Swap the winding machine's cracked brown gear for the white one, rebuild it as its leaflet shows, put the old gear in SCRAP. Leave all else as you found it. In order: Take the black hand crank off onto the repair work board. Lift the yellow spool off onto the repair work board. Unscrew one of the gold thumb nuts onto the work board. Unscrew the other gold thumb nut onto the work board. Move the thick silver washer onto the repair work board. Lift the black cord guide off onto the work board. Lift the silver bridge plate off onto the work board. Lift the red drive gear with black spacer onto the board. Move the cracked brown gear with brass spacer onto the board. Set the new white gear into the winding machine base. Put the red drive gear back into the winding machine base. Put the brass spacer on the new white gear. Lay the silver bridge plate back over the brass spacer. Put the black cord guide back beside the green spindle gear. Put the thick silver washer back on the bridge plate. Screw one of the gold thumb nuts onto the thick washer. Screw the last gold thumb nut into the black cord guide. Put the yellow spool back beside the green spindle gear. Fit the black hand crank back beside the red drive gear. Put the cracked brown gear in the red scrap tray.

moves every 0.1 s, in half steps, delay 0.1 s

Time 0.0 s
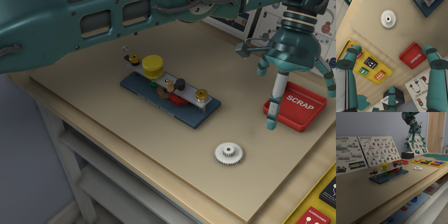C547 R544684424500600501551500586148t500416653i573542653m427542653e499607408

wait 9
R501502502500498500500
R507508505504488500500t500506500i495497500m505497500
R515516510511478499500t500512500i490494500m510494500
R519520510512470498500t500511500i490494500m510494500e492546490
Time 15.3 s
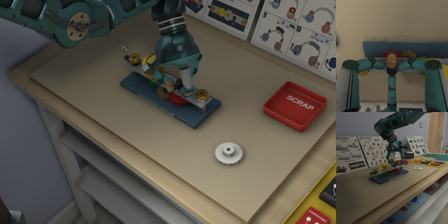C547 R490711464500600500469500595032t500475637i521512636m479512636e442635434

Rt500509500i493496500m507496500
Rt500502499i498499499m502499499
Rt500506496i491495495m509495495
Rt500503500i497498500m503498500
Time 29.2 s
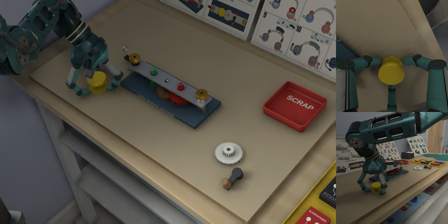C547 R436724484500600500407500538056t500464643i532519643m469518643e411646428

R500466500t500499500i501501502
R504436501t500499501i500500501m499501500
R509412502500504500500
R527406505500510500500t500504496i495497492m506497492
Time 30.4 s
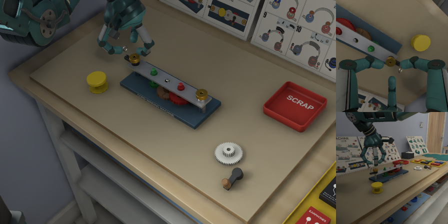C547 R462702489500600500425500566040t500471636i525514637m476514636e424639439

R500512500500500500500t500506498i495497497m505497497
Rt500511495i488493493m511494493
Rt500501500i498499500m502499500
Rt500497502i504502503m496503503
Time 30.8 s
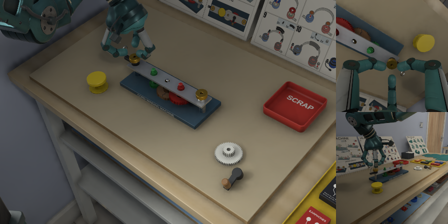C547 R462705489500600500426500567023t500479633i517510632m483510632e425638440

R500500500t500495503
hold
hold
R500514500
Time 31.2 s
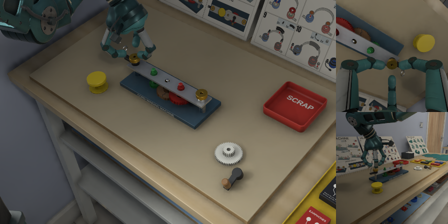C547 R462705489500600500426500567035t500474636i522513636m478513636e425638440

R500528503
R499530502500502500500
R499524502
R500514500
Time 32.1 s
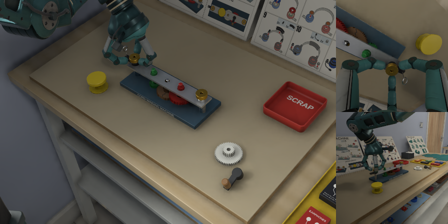C547 R462711489500600500426500567033t500476637i522512636m478513636e426636442

Rt500501500i496498500m504498500
Rt500499499i499500500m500500501
Rt500501498i497498498m502499499
Rt500504497i495497496m505497496
Rt500502499i497498498m503499498
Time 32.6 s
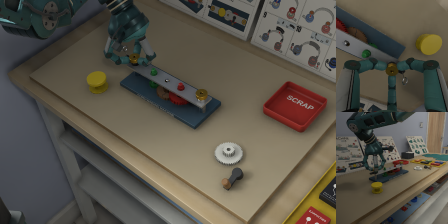C547 R462711489500600500426500567025t500478636i518510636m482510636e426636442

Rt500503499i497498499m502499499
Rt500504499i496498498m503498499
Rt500504498i495497497m504498498
Rt500504498
hold
R499500502500494500500t500505497i494496496m505497497
R499500502500466500500t500508495i490494493m509494494
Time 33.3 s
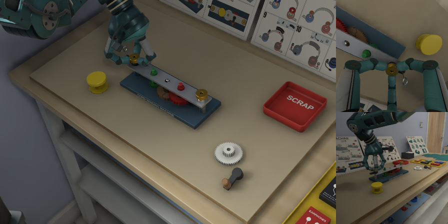C547 R462711489500600500426500567023t500480636i517510636m484509635e426636442

R499500502500434500500t500509495i489493492m510494493
R500500500500418500500t500510494i487492491m511493492
R500498500500420500500t500508495i489493493m509494493
R500498500498450499500t500502499i496498498m503498498
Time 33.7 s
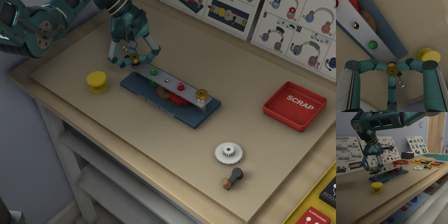C547 R462711489500600500404500527022t500481635i517510635m484509635e422642435

R500498500500490497500t500499500i501500500m499500500
R500500500501544498500t500498500i501501500
R500500500502586501500t500498500i501501500m498501500
R500500500500608500500
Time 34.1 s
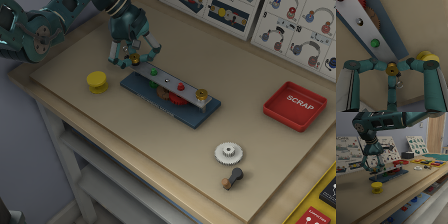C547 R462711489500600500406500533025t500478636i519511636m483510635e421643433

R500500500500612500500
R500500500499608502500e545426573
R501500498499602502500i499499500m500500501
R500498497499570502500t500504499i497498499m502499500
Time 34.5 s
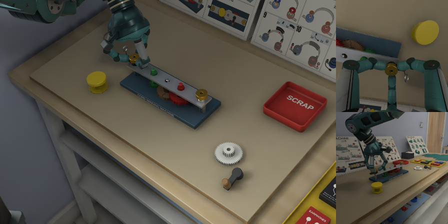C547 R462711490500600501457499590027t500477636i519511636m482510635e429631447

R500498497500526500500t500509496i491495494m509495495
R500498500500472500500t500513493i485491489m514492490
R500498500498426499500t500509495i489493492m510494493
R500498500498400499500
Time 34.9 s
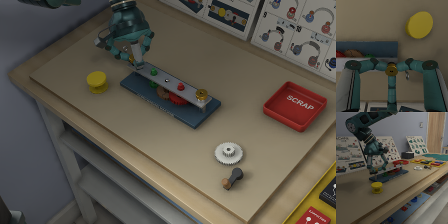C547 R462711490500600500462500593021t500480635i516509635m485509634e432626451

R500498500500392500500
R500498500500390500500t500511493i487493491m511494492
R500498500500390500500i486492490m512493491
R502496501500416500500t500505497i493496496m506496496
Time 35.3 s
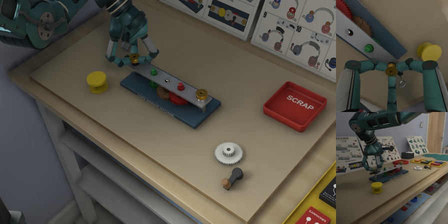C547 R462711489500600500408500539021t500480635i516509635m485509634e423639438

R502496501501460498500t500499500i499500500m500500501
R502498501501520498500i501500500m499500500
R502500501500572500500t500498500i501501499m499501499
R502500501500604500500t500498500m499501499
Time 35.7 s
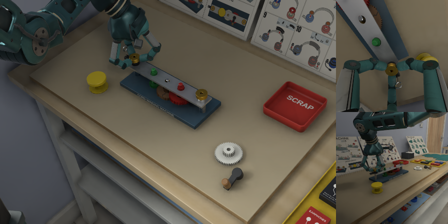C547 R462711490500600500403500526024t500478636i518510636m483510635e421643432

R501500498500614500500
R500500497499610502500
R500498497499606502500t500500499i500500499
R500498497499586502500t500503499i499500500
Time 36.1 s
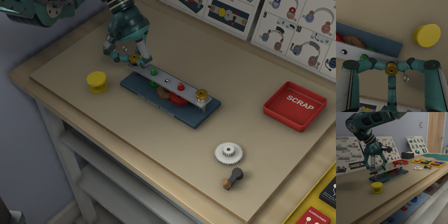C547 R462711490500600501450500586027t500477636i519511635m483510635e428633446

R500498497499546502500t500508496i492496496m507496496
R500498497499494502500t500513493i486492491m514492491
R497498500499444502500t500510495i488493493m512493493
R497498500500410500500t500508496i489494494m509495495
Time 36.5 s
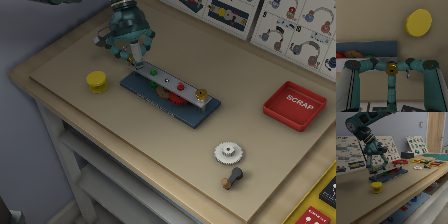C547 R462711490500600500468500595022t500480635i517510634m485509634e433625452

R497498500500394500500t500509495i488493492m510494493
R498500499498388499500i489493492m510495493
R498500499498388499500t500508495i490494493m509495494
R498500499500402497500t500505497i493496496m506497496
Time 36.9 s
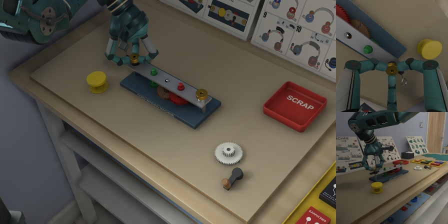C547 R462711490499600500411499547022t500480635i517510635m485509634e424638440

R500500497500442497500t500501499i498499499m502499499
R501500498501494498500t500499500i501500500m499500500
R500500500502552501500t500499500i501501500m499501500
R500500500500592500500t500498500i502501500m498501500
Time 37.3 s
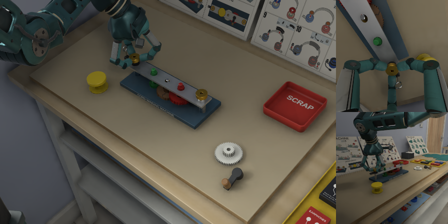C547 R462711490500600500402500520024t500479636i518511635m484509635e421643431

R500500500500608500500
R500500500500610500500
R501498498500608500500i499500500
R501498498500596500500t500503501i499499501m501500502
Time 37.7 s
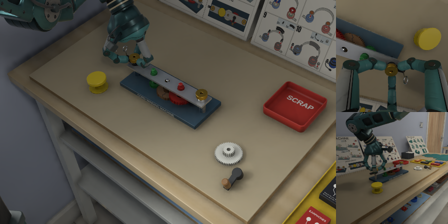C547 R462711490500600501444500583028t500477636i520511635m482510635e427634444

R501498498499560502500t500503499i498499499m502499500
R500498500499516502500t500508496i491495495m509495495
R499498502500462500500t500512492i485491489m515492489
R499498502500420500500t500512492m514492489
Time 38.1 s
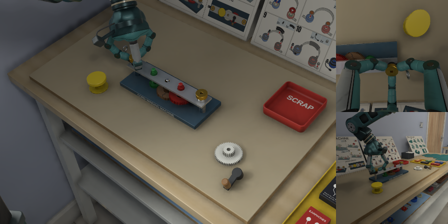C547 R462711489500600500473500596022t500480636i517510635m484509635e433624452

R499498502500398500500t500510494i489493492m511493492
R500496503500392500500t500508495i491494494m510494493
R500496503501388498500t500507496i492495495m508495494
R500498503501390498500t500506497i494496496m507496496
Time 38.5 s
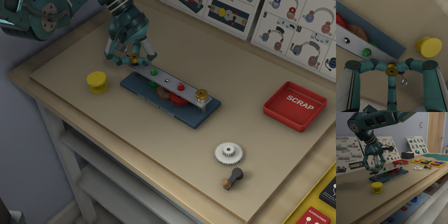C547 R462711489499600500416499554021t500480635i517510635m484509635e425637441

R502496501500424497500t500502498i497498498m503498498
R502498501501472498500t500499500i499500500m500500499
R500498503500530500500i500500499m500500499
R499500502500580500500t500498499i501500499m499501499
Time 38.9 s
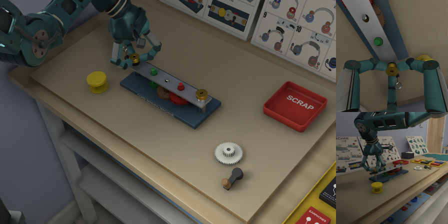C547 R462711489500600500401500515024t500479636i518510636m483510635e421643431

R499500502500606500500
R501500498500614500500
R501500498500612500500
R500500497499606502500t500500501i502501502m498501502
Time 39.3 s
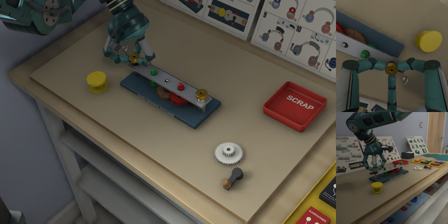C547 R462711490500600501438499578027t500477635i519511635m483510634e426635443

R500498497499576502500t500503500i498499500m501499500
R500496497497534500500t500509496i491495495m509495495
R500498497499482502500t500513493i484491489m516491489
R498500499500432500500t500513492i485491489m515491489
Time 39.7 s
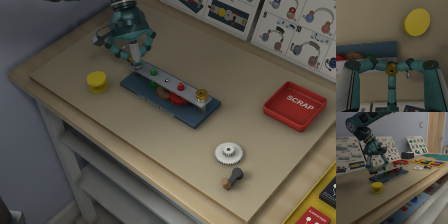C547 R462711490500600500476500597022t500480635i517510635m484509634e433624453

R498498499500402500500t500508495i489494493m510494493
R498498499498390499500t500507496i491495494m509495495
R498500499498388499500i490494494m509495494
R498500499498386499500
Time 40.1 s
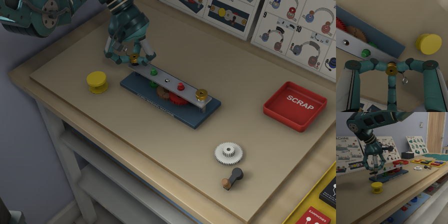C547 R462711490500600500419500559022t500480635i517510635m484509634e426636442

R501498498500410497500i491495494
R501498498501454498500t500506496i492495495m507496495
Ri493496495m506496496
Rt500505497i494496496
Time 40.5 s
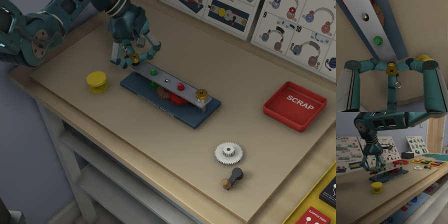C547 R462711490500600500401500512022t500480636i517510635m484509635e421643431

Rt500502498i497498498m502499499
Rt500501499i498499499m501499499
Rt500501500i499500500m501500500
R500500500500526500500t500499500i501500500m500500499
R500500500500568500500t500498500i501501500m499500500
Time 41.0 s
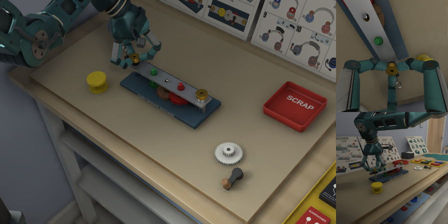C547 R462711489500600500401500514024t500479636i518510636m483510635e421644431

R502500501500600500500m499501499
R502500501500610500500i501501500
R502500501500610500500
R500498500500608500500
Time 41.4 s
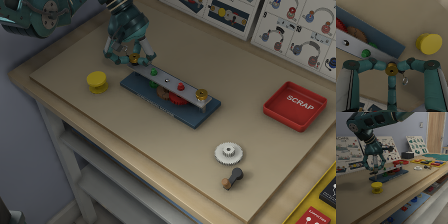C547 R462711490500600501433500575027t500477636i519511636m482510634e425636442

R501498498500588500500t500501501i500500501m498501502
R500498497499546502500t500506498i494497497m505497499
R498498499499494502500t500511494i487493492m512493493
R499498502500440500500t500512492i485491489m514492490
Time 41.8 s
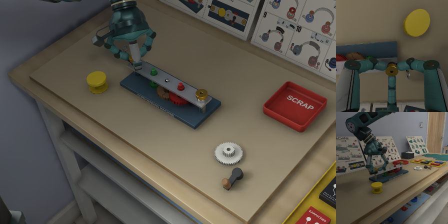C547 R462711489500600500476500597024t500479636i518510635m483510635e433624452

R499498502500406500500t500507496i491495494m508495495
R500496503500392500500m508495495
R500496503500388500500t500507496i491495494
R500498503501386498500
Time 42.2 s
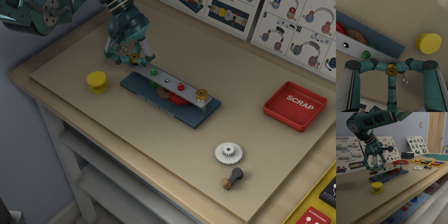C547 R462711489499600500422500562022t500480636i516510635m484509635e426635443

R500498503501404498500t500504498i495497497m505497497
R500496503501446498500t500501500i499499500m501499500
R500498503501500498500t500499500i501500500m499500500
R500500503501558498500t500498499m499501499
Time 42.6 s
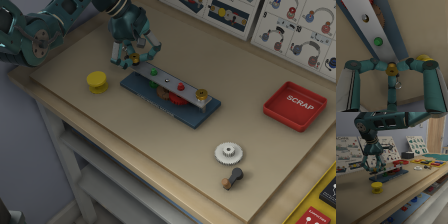C547 R462711489500600500401500513024t500479636i518510636m484510635e421643431

R499500502500596500500t500498499i501500499m498501499
R500500500500612500500
R501500498499614502500
R503500497499610502500
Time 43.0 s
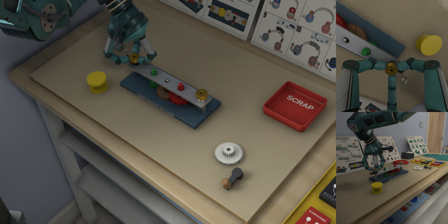C547 R462711490500600501430499572027t500477636i519511635m482511635e425637441

R500498497497594500500t500501501i498499501m501499502
R500498497497554500500t500505498i496498498m503498499
R500498497500506500500t500510495i489494493m510494494
R498500499500452500500t500514492i484491488m516491488
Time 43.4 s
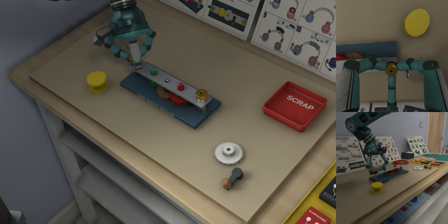C547 R462711490500600500476500597024t500479636i517510635m483510635e433624453

R498498499500412500500m514492490
R500496500500392500500t500511494i487493491m512493491
R500496500498388499500t500510495i489494493m510494493
R500496500498388499500t500508495i491495494m509495494
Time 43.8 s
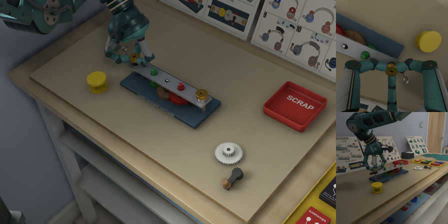C547 R462711490499600500424500565021t500480635i516509634m485509634e426635443

R500496500501398498500t500505497i494496496m506497496
R503498500501438498500t500502499i498499499m502499499
R503498500501488498500t500499500i500500499m500500499
R502498501502548501500i500500499m499500499
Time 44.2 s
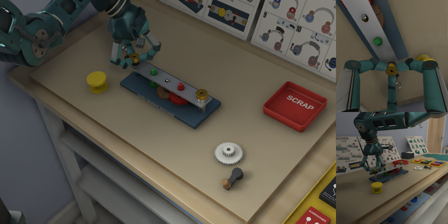C547 R462711489501600500401501513023t500480636i517510635m484509635e421643431

R502500501502590501500t500498499i501500499m499501499
R502500501500610500500
R500500500499614502500
R500500500499614502500
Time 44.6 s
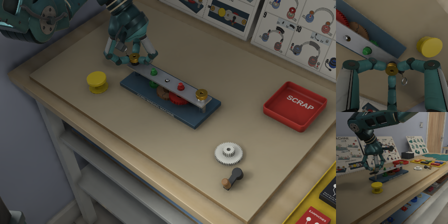C547 R462711490500600501427500568027t500477635i519511635m482510634e425637440

R498498496497604500500t500500501i502501501m500500502
R500498494497564500500t500504499i497498499m502499500
R500498497499512502500t500510496i490494495m509495495
R498500499499456502500t500514492i484491489m515491489
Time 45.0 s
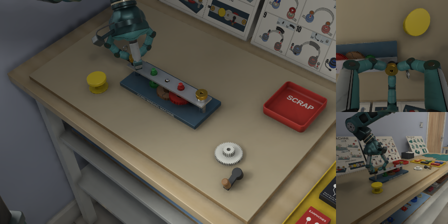C547 R462711490501600500477500597025t500478636i518510635m483510635e433624452

R497498500500414500500t500511494i487492491m512493492
R497498500500394500500t500508495i489494493m509495494
R497498500500388500500
R498498499498386499500m510495493
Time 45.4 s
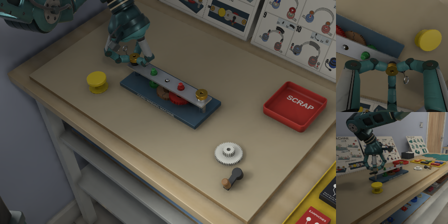C547 R462711490500600501426499567022t500480635i517510635m485509634e427634444

R498498499498392499500t500506496i491495494m507496495
R498498499500432497500t500502499i497498498m503499498
R501498498501482498500t500499500i501500500m499500500
R500498500500540500500t500499500
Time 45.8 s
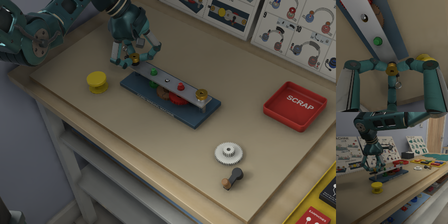C547 R462711489500600500401500514023t500479636i517510635m484509634e421643431

R500500500500586500500t500498500i501501500m499501500
R502500501500608500500
R502500501500612500500
R500498500500612500500
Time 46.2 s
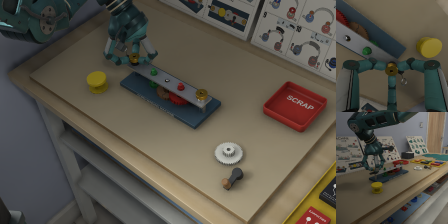C547 R462711490500600501426500568027t500477636i519511635m483510635e425637440

R500498497500604500500t500501501i499499502m500500502
R500498497499566502500t500504499i497498499m502499500
R501498498499518502500t500509496i490494494m509495495
R500500500500458500500t500512493i486492489m515492489
